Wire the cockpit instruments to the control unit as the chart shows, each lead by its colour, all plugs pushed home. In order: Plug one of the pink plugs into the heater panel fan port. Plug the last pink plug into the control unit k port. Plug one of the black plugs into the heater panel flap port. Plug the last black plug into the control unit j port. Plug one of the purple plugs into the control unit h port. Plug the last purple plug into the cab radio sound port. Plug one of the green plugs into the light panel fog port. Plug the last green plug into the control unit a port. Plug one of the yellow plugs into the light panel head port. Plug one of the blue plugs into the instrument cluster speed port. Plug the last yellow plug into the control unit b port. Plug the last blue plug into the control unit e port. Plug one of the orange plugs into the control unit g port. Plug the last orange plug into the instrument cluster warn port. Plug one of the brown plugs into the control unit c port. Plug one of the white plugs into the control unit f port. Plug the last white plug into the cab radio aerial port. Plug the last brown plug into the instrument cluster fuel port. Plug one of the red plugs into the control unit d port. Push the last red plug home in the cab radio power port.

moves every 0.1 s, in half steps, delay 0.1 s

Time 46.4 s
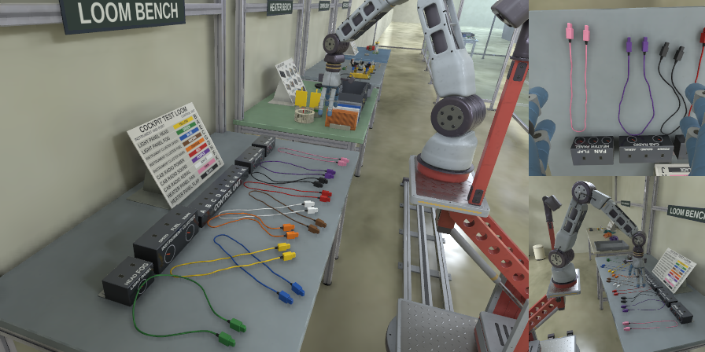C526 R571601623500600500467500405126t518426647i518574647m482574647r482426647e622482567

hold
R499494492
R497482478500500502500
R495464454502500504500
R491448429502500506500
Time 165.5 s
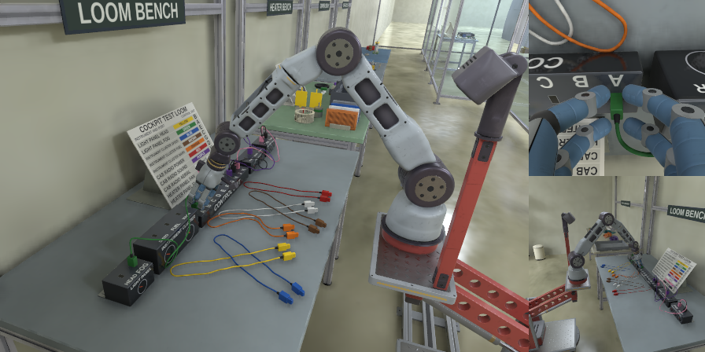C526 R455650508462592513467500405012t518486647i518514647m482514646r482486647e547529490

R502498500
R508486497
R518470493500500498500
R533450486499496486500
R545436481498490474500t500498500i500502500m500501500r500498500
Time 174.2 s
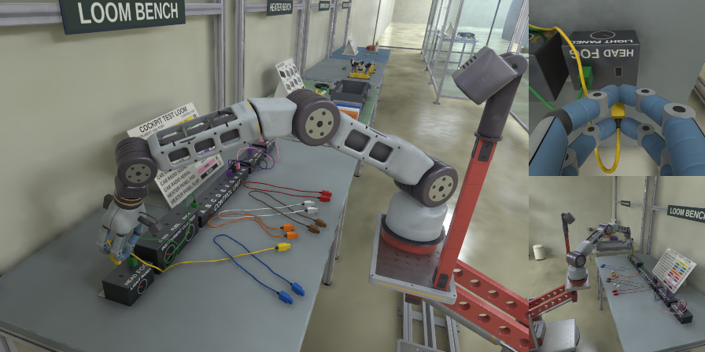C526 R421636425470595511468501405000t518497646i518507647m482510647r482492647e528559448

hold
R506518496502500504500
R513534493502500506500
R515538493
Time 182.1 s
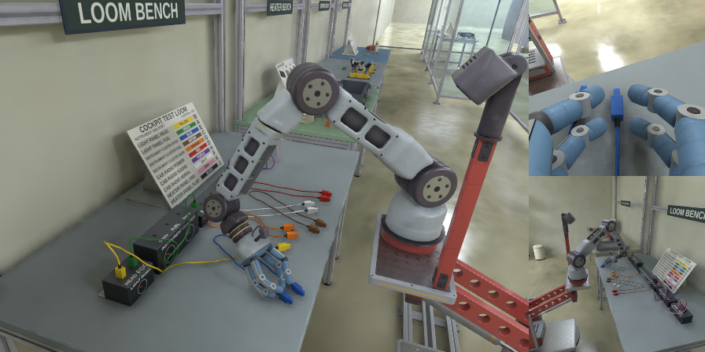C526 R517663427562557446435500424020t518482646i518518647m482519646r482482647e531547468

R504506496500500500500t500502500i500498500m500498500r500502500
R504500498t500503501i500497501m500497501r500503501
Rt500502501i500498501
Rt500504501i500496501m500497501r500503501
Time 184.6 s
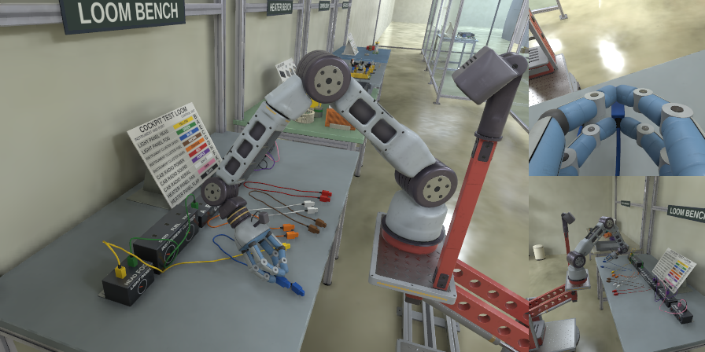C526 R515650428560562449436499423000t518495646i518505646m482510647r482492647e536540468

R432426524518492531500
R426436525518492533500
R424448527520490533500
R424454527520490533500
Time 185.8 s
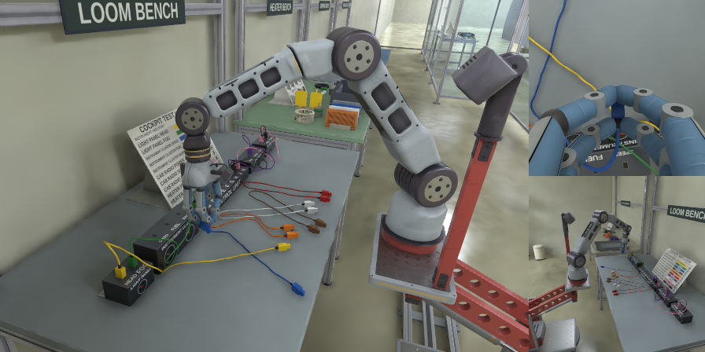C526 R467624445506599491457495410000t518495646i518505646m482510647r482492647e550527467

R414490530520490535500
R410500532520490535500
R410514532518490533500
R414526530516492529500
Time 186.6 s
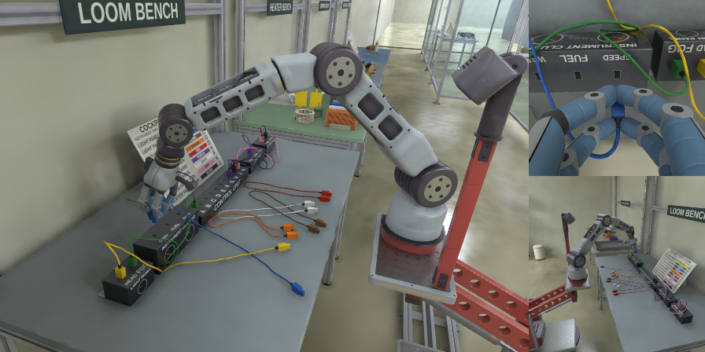C526 R434628457471595511467500406000t518495646i518505646m482510647r482492647e541535466

R492508503
hold
hold
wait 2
R506520498502500506500
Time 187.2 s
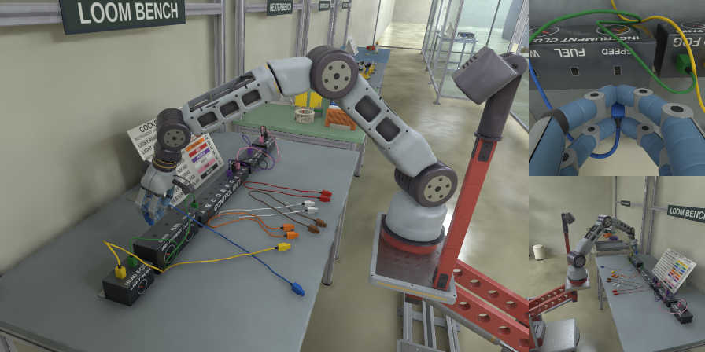C526 R433630458469595511467501406000t518495646i518505646m482510647r482492647e539537466

R514538495503500512500
R516540495
R510528497502500504500
R502518498
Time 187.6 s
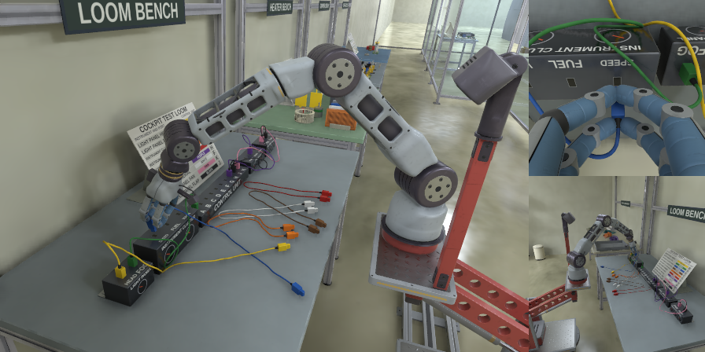C526 R435636457464593512467500406000t518495646i518505646m482510647r482492647e541536465

R500512500
R494508502
R490506503
R490504503
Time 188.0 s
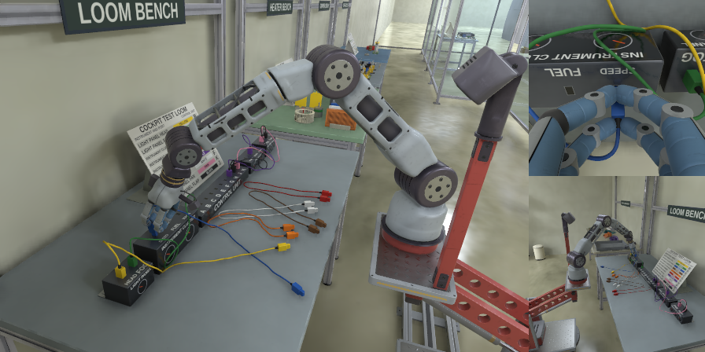C526 R435639457464592513467500406000t518495646i518505646m482510647r482492647e540537465

R490506503
R494508502
R500510500
R512504497
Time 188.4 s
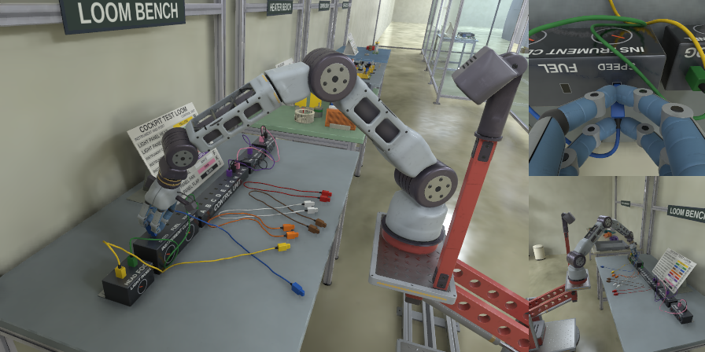C526 R433640458464592513467500406000t518495646i518505646m482510647r482492647e538539465

R518502493
R522500493
R518502493
R512502495
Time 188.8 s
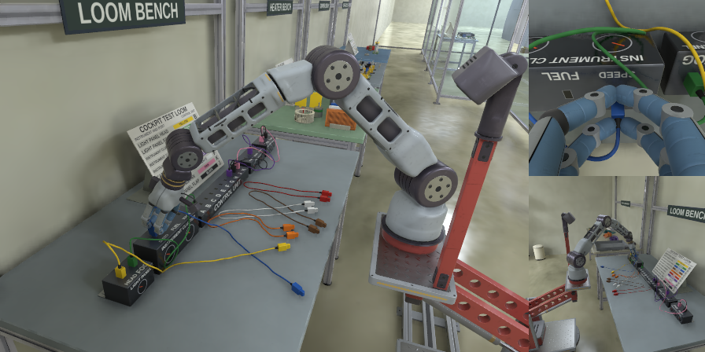C526 R435640457464592513467500406000t518495646i518505646m482510647r482492647e540537464

R506504498
hold
hold
R500510500
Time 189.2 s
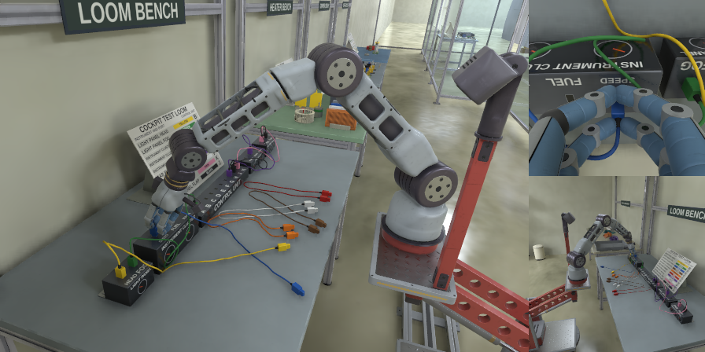C526 R437640456463592513467500406000t518495646i518505646m482510647r482492647e541536464

R502516500
R502520498
R502524498
R502528500
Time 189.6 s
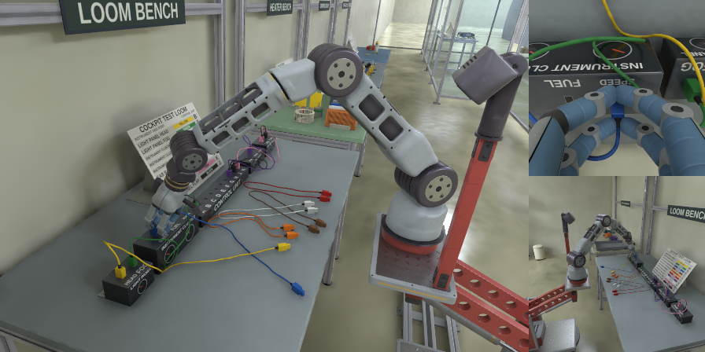C526 R437641456463592513467500406000t518495646i518505646m482510647r482492647e541536464

R502522500
R502524500
hold
hold
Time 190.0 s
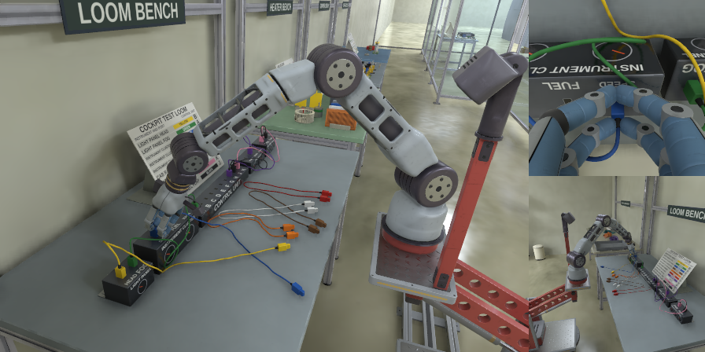C526 R437641456462592513467500406000t518495646i518505646m482509647r482492647e541536464

R502510500
R502498500t500511495m500481491r500519491
R500494500t500506497i500489495m500486494r500513494
R500492500t500498499i500500498m500496497r500502497
Rt500492500i500508500m500504499r500495499
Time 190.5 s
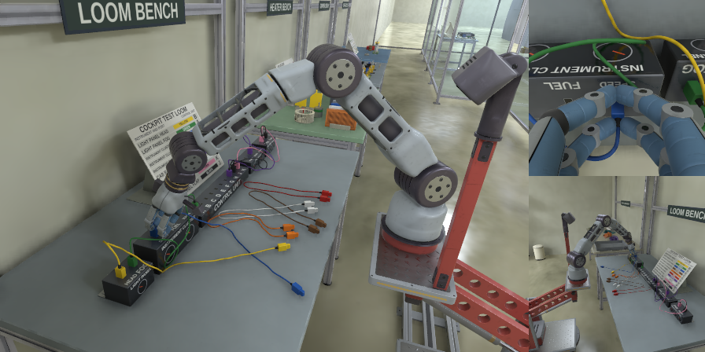C526 R437641456464592513467500406000t518494646i518505646m482510647r482492647e540536464

Ri500509501m500505500r500494500
Rt500495501m500505500r500494500
Rm500502501r500497501
Ri500501500r500499500
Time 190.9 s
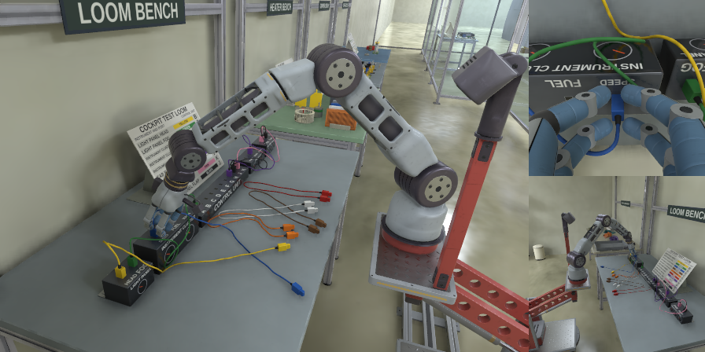C526 R437640456464592513467500406010t518487646i518513647m482514647r482487646e541536464

hold
R502498498m500499500
R508486497
R518468493500498498500
R537446492501494486500
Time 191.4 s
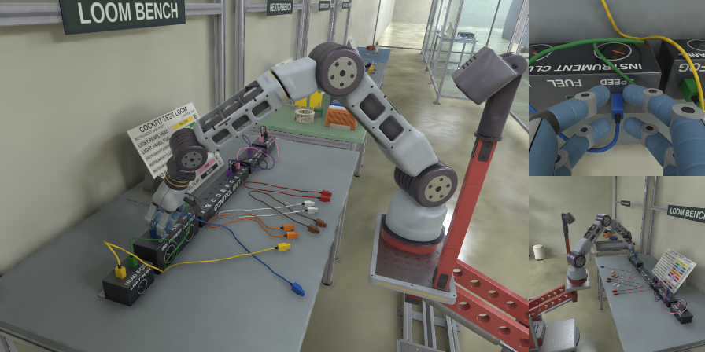C526 R438638456464592513467500405012t518486647i518514647m482514647r482486646e542535464

R555434492500490474500t500499500i500502500m500501499r500499500
R565436492500486466500t500495500i500505500m500505499r500495500
R569446495500484464500t500492500i500508500m500509500r500492500
R572462501501484462500t500490500i500510500m500511500r500490500
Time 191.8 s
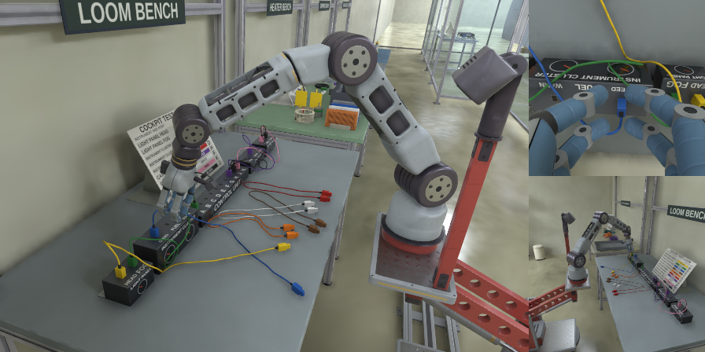C526 R450626454480597511475506403017t518483647i518517647m482516646r482483646e548529465

R574474505499486462500t500489500i500511500m500511500r500489500
R574490509499486460500
R571498513501484460500t500496500
R569508517501484462500
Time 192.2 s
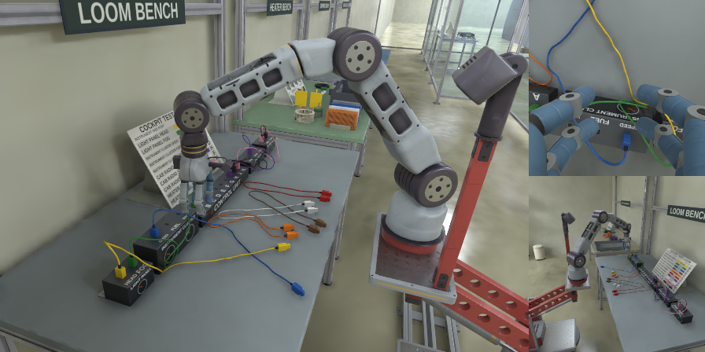C526 R466621455505599510488510401040t518471647i518528647m482528646r482472647e550527466

R567516517501486462500
R565524518501486460500
R563528520501484460500
R561532522501484462500
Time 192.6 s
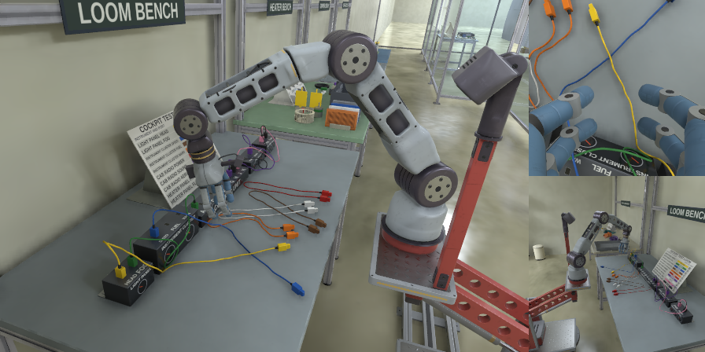C526 R480625458530595512502512401042t518471647i518529647m482529646r482471647e548529467

R561534522501486462500
R559540524501486462500
R559540524501486462500
R561542524500484464500
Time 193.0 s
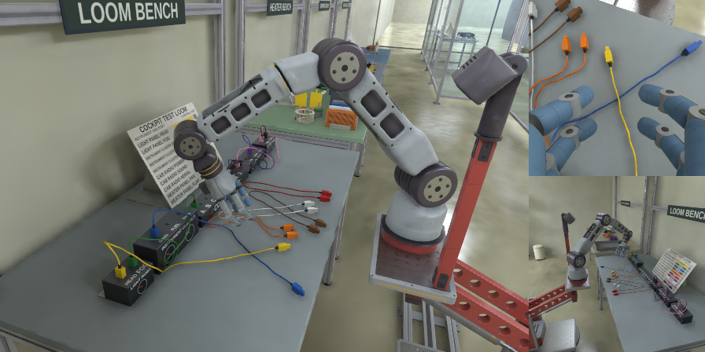C526 R493632463552584516515510402042t518471647i518529647m482529646r482471647e543533467

R563546524500484464500
R564550526500484464500
R562554528500486464500
R556552526502488470500
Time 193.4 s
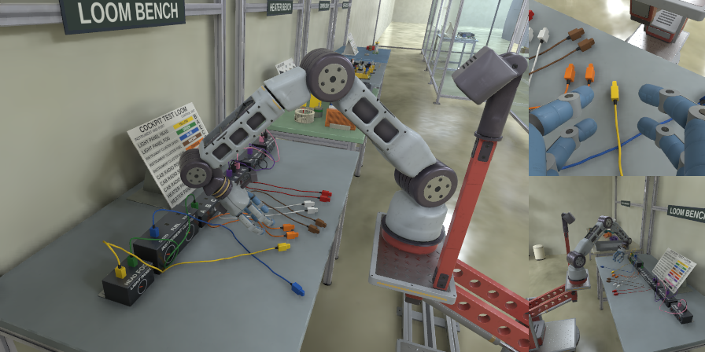C526 R507641469570568523528504404042t518471647i518529647m482529646r482471647e538539466

R547546521502490476500
R533534514
R519524511500498496500
hold
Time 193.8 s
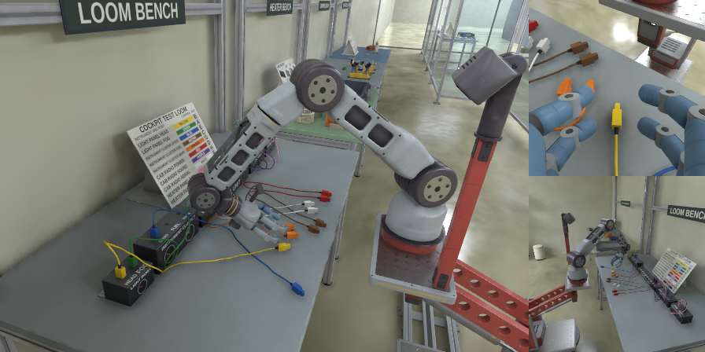C526 R516649473577557528534500406042t518471647i518529647m482529646r482471647e533545466

hold
R500500500
hold
R500502500t500502500i500498500m500499500r500502500
R498516500500504500500t500506500i500495500m500495500r500505500
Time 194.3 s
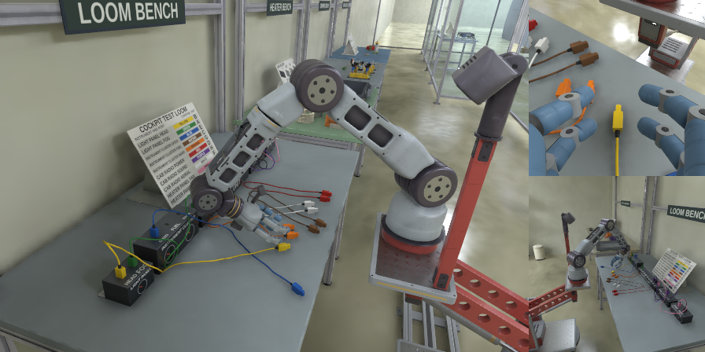C526 R517650474577557528534500406042t518471647i518529647m482529646r482471647e532545466

R498532500500506500500t500509500i500491500m500492500r500508500
R498550502500508500500t500510500i500489500m500489500r500510500
R502556502500508500500t500506500i500495500m500495500r500505500
R504550502t500504500i500495500m500495500r500505500
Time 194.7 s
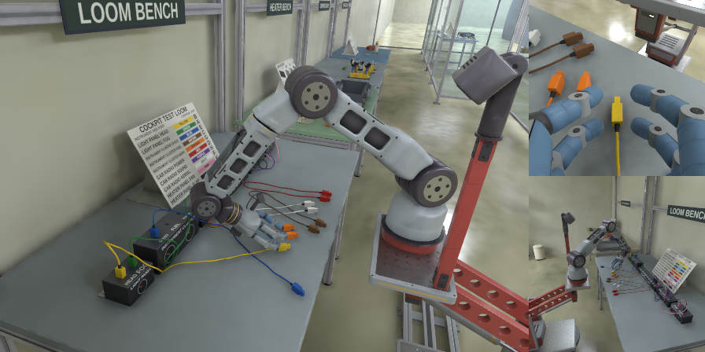C526 R516658474578557524530500405022t518481647i518519647m482520647r482480647e529549467

R506532500t500503499i500496499m500497499r500504499
R506514500t500507498i500490497m500491497r500509497
R506504502t500503500i500498500m500498500r500502500
Rt500503501i500497501m500498501r500502501
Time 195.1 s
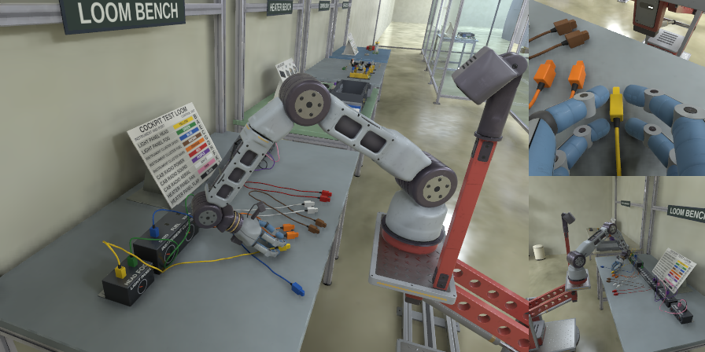C526 R518664474579557523528500404010t518487646i518513645m482514645r482486645e527554467

Rt500503501i500498502m500499502r500501502
Rt500505501i500496501m500497501r500503501
Rt500505500i500495500m500495500r500505500
Rt500506500i500494500m500495500r500506500
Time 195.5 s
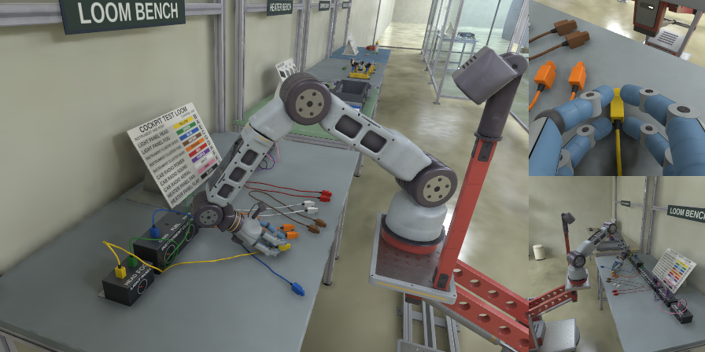C526 R518664474579557523528500404003t518491647i518510647m482512647r482487647e527553467

Ri500494500m500495500r500506500
Rm500499500r500503500
Rt500504498i500494497m500494497r500506497
Rt500508497i500490495m500489496r500510496
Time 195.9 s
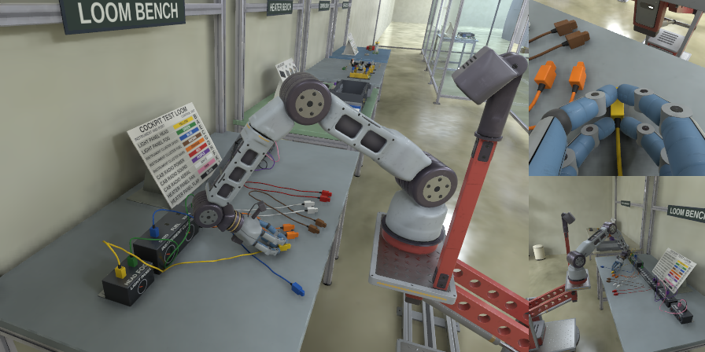C526 R518663474579557523529500404000t518494648i518507648m482510647r482490648e527553467

R500500500t500512495i500484492m500483493r500516493
R500490500t500514493i500481490m500481491r500519491
R498480498
R494470498
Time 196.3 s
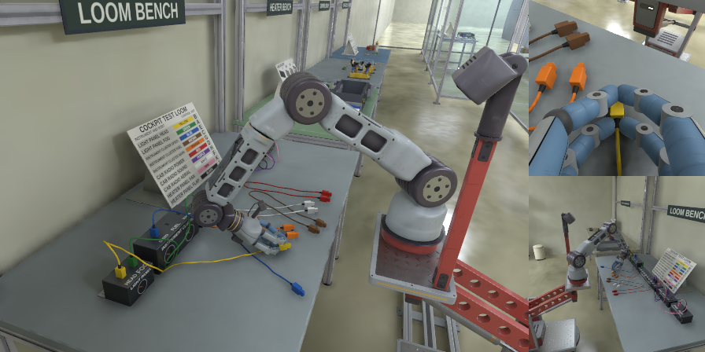C526 R518662474579557523528500404000t518496647i518507647m482509647r482491647e527553467

R492464497
R494468500
R498480500
R498490500
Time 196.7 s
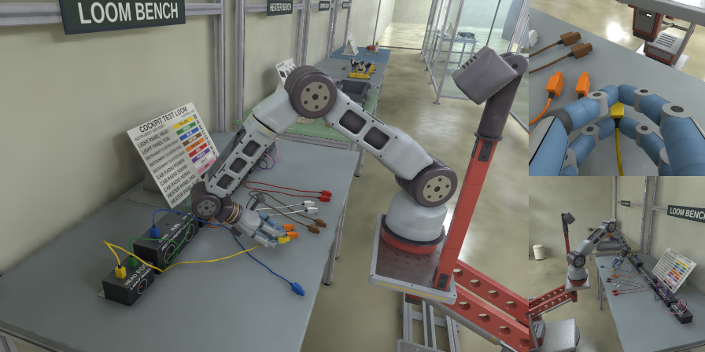C526 R516656474578557523528500404000t518496647i518507647m482509647r482491647e530549467

hold
hold
hold
R496484504500504506500
R489466509501506512500
